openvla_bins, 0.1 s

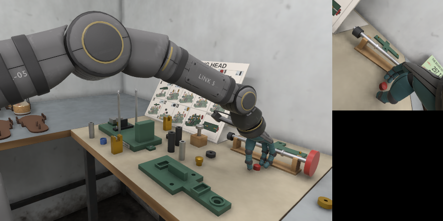R 242 144 595, -3 97 25, 90 -8 42, 34, tips 13 16 104, 18 63 105, 3 63 105. Base. Camera 1117, 3 -97 -25

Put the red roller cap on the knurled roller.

128 128 128 128 128 128 85 129 133 128 128 124 128 128 123 128 128 128 128
